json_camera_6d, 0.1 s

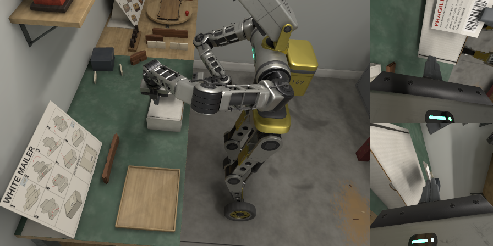R -27 -165 1333, -98 5 21, -19 -64 -74, 0. L -122 -93 1255, -2 50 87, 99 10 -3, 0. Base. Camera 1082, 4 -64 -77
{"right": {"position": [-0.027, -0.165, 1.333], "rotation": [-0.094, 0.765, -0.637, -0.193, -0.642, -0.742], "gripper": 0.000}, "left": {"position": [-0.122, -0.093, 1.255], "rotation": [0.100, -0.862, 0.496, 0.995, 0.097, -0.032], "gripper": 0.000}, "base": [0.000, 0.000, 0.000]}

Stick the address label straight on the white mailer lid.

{"right": {"position": [-0.029, -0.154, 1.349], "rotation": [-0.094, 0.764, -0.639, -0.114, -0.646, -0.755], "gripper": 0.000}, "left": {"position": [-0.122, -0.108, 1.286], "rotation": [0.100, -0.831, 0.548, 0.995, 0.096, -0.035], "gripper": 0.000}, "base": [0.000, 0.000, 0.000]}
